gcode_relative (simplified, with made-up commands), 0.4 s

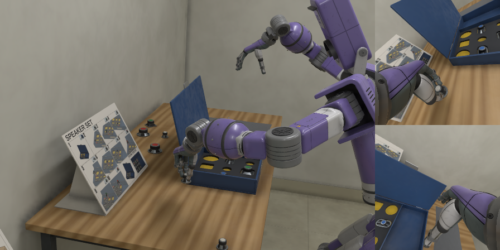R 538 -188 396, 0 0 -100, 100 0 0, 96, tips 15 -12 123, 21 106 124, 4 106 125, -13 107 122. L 520 368 117, 0 0 -100, -84 55 0, 16, tips 15 -32 124, 24 -63 125, 7 -63 125, -10 -43 56. Base. Camera -154 1577 771, 46 -83 -32, -86 -50 4

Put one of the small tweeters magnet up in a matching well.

T2 G91 G1 X-3.4 Y-92.9 Z4.1 A-0.1 B-0.1 C2.5 S1.4
